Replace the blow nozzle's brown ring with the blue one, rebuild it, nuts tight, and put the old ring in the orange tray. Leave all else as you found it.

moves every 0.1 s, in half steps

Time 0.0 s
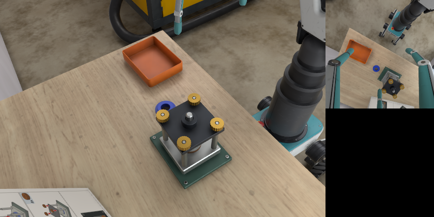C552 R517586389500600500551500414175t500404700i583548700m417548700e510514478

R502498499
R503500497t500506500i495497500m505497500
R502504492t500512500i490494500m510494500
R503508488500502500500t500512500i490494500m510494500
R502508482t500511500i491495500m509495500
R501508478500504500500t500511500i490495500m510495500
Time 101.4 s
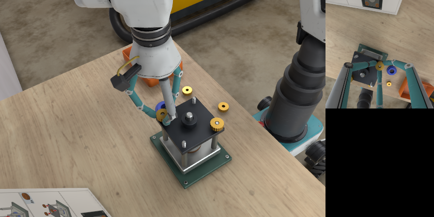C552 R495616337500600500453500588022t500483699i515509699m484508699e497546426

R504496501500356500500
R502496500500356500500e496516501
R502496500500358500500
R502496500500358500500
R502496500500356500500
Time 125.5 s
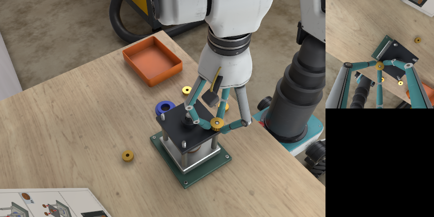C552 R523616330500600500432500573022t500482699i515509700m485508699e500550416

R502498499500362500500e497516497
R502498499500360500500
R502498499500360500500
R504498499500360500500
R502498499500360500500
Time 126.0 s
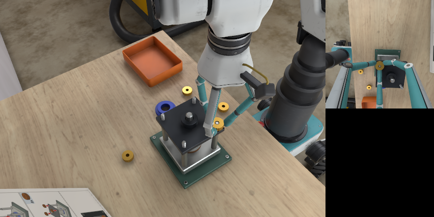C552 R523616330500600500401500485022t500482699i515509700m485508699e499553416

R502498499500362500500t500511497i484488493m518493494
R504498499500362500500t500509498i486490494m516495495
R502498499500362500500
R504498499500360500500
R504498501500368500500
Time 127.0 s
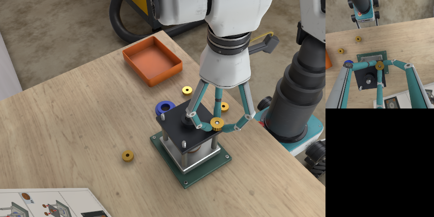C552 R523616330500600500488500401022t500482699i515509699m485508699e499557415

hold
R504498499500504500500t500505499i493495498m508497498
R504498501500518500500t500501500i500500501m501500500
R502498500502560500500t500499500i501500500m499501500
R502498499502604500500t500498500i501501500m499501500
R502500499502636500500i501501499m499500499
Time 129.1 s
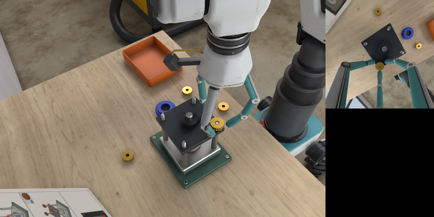C552 R523616330501600500560500580036t500476699i521512700m479512699e501545417

R504498499502658500500
R502500499502658500500
R502498499500660500500
R502498500500660500500
R504498501500658500500
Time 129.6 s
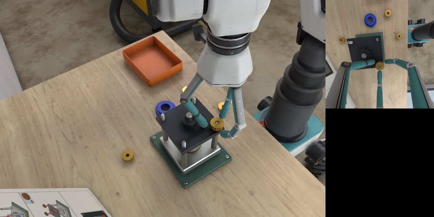C552 R523616330500600500598500481036t500476699i521512700m479512699e504539418

R504498501500658500500
R502498499500658500500
R502498499500650500500
R502498499500610500500
hold
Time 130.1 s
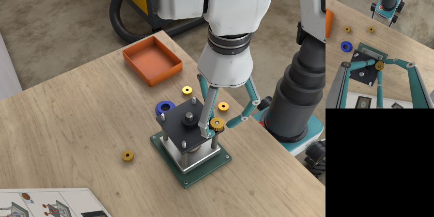C552 R523616330500600500539500408036t500476699i521512700m479512699e508532418

R502498500500526500500
hold
hold
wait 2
R502498499502496500500t500505500i495497500m504498500
R502498499502490500500
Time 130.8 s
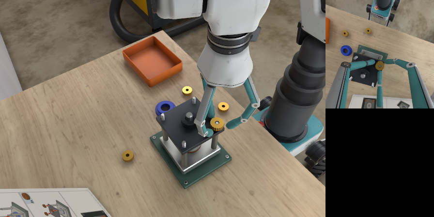C552 R523616330500600500533500406034t500477699i521512700m480512699e508532418

R504498499500476500500t500505500i495497500m504498500e500504494
R504498499500458500500t500505500i495498500m504497500
R504498499500426500500t500501500i498499499m500499500
R502500499500394500500t500505498i493495497m506497498
R502500499500372500500t500509496i489492495m513495495
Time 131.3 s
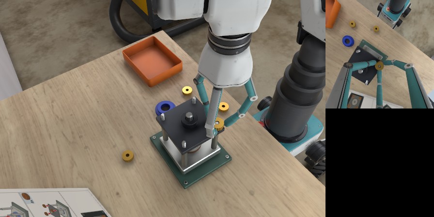C552 R523616330500600500565500424025t500481700i515510700m483509699e507534418

R502498500500362500500t500513495i486490494m516493494
R502498500500358500500t500511496i487491495m514493495
R502498499500356500500t500511497i487490495
R502496499500356500500m514493495
R504496499498356500500i486490495m515492495e488526499
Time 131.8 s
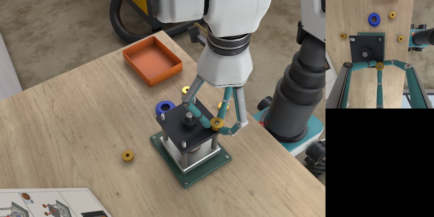C552 R523616330500600500599500513022t500483699i515509699m485509699e503541417

R504496499498356500500
R504498499498356500500t500512496i485489494
R504498499500356502500m516492494
R502498499500356502500
R502498499500356502500t500513496i484489493m516491494
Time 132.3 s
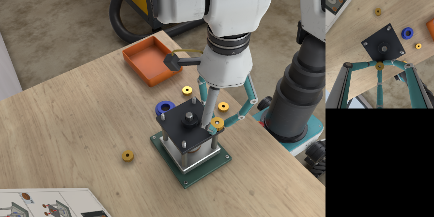C552 R523616330500600500542500591022t500483698i515509699m485509699e501545417

R502496499500356500500i483488493
R502498500500356500500t500513496m517490494
R504498499500356500500m518490493
R504498499500356500500t500514496i483487493e494520499
R502498499500356500500i482487493
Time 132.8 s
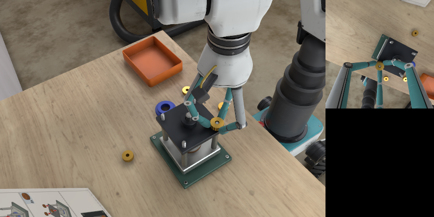C552 R523616330500600500446500584022t500483698i515509699m485509699e500550416

R502496499500356500500i482487492
R504496499500356500500t500515495i481487492m519489492
R504498501500356500500
R504498501500356500500
R504498501500354500500e497516497
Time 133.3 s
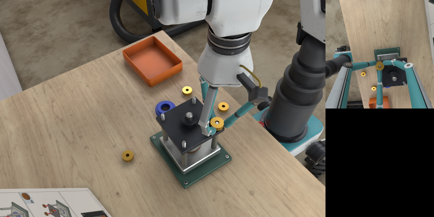C552 R523616330500600500400500499022t500483698i515509699m485509699e499554416

R502496499500354500500
R502496499500356500500
R502498499500356500500
R502498500500356500500
R504498501500364500500
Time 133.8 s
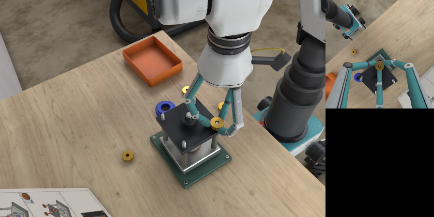C552 R523616330500600500448500414022t500483699i515508699m485508699e499557415

R504498501500400500500
hold
hold
hold
R502498499
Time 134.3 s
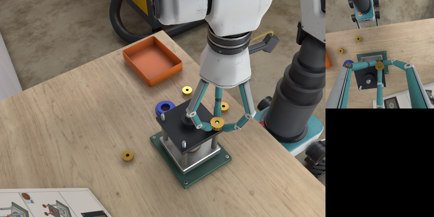C552 R523616330500600500489500401022t500483698i515509699m485509699e498558415

hold
Ri482486492
R502498499500502500500t500508498i491493497m510495497
R502498499500508500500t500501500i499500500m500500501
R502498500500536500500t500499500i501501500m499500500
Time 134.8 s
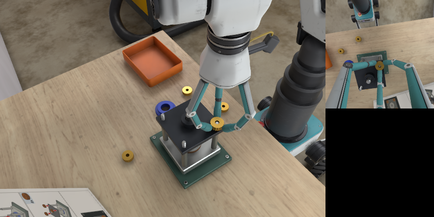C552 R523616330500600500486500401024t500482699i516509699m484509699e498558415

R502498500502582500500t500499500i501501500m498501500e504484499
R504498499502622500500t500498499i501501499
R504496499501646502500t500497500i501502500m498501500
R504498499500654502500t500497500i502502500m498501500
R502498499500658502500i503502500m498501500
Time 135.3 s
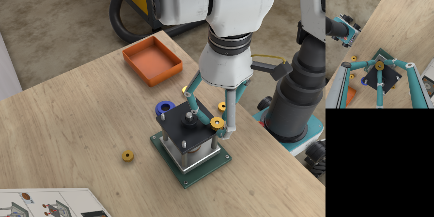C552 R523616330500600500415500447031t500478699i519511699m481511699e499555415

R502498500500658500500m498501500
R502498500500658500500t500499500i502501500m498501500
R502498499500658500500
R502498499500658500500t500499500
R504498501500660500500
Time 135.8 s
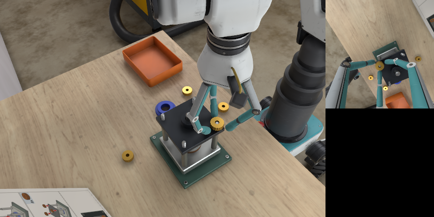C552 R523616330501600500415500552035t500476699i521512699m479512699e500552416

R504498501500660502500e504476507
R504498501500658502500
R502498499500658500500
R502498499500658500500
R502498499500660500500
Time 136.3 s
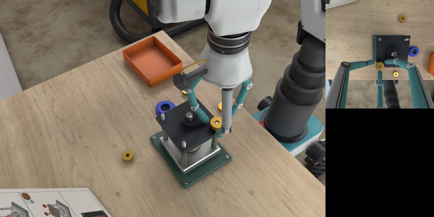C552 R523616330500600500509500600035t500476699i521512699m479512699e501548417

R502498500500660500500
R504498499500658500500e510474502
R502500500502658500500
R502498499500658500500
R504498499500660500500
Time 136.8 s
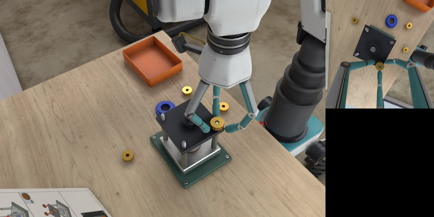C552 R523616330500600500593500536035t500476699i521512699m479512699e503542417

R504498499500660500500
R504498501500658500500
R502498499500658500500e518464502
R502498500502658500500
R502498499500660500500
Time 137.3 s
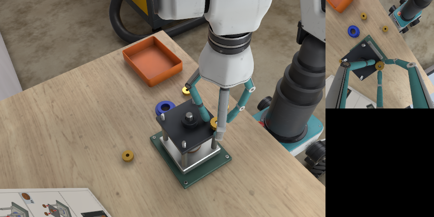C552 R523616330500600500574500432035t500476699i521512699m479512699e506535418

R502498499500632500500
R502498499500586500500
hold
hold
hold
